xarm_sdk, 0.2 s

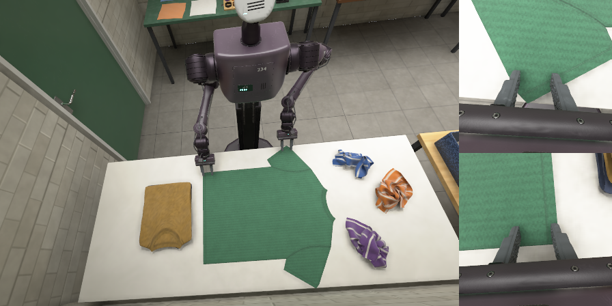R 315 -288 818, 55 0 -84, -1 -100 0, 42. L 206 203 823, 55 0 -84, 0 -100 0, 42. Base. Camera 805 -90 2014, -45 -4 -89, 7 99 -9
right.set_servo_cartesian([315.2, -288.5, 817.6, 180.0, -33.3, -0.4])
right.set_gripper_position(324)
left.set_servo_cartesian([206.2, 202.6, 822.6, -179.9, -33.3, -0.1])
left.set_gripper_position(324)
base.move(0.0, 0.0, 0.0)

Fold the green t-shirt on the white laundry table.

right.set_servo_cartesian([314.6, -288.9, 815.0, 180.0, -33.2, -0.4])
left.set_servo_cartesian([206.1, 203.0, 821.5, -179.9, -33.3, -0.1])
base.move(-0.2, -0.1, 0.0)
